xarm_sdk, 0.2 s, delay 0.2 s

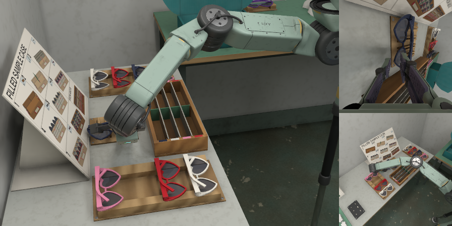R 792 227 43, 17 -71 -69, 17 -67 73, 22. Base. Camera 583 1171 693, 8 -85 -52, -100 -7 -3
arm.set_servo_cartesian([792.4, 227.0, 42.8, 133.4, 0.5, 13.6])
arm.set_gripper_position(159)
base.move(0.0, 0.0, 0.0)

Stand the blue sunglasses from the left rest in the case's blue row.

arm.set_servo_cartesian([796.5, 209.0, 33.3, 133.3, 0.4, 13.6])
arm.set_gripper_position(3)
base.move(-0.1, 0.2, 0.0)
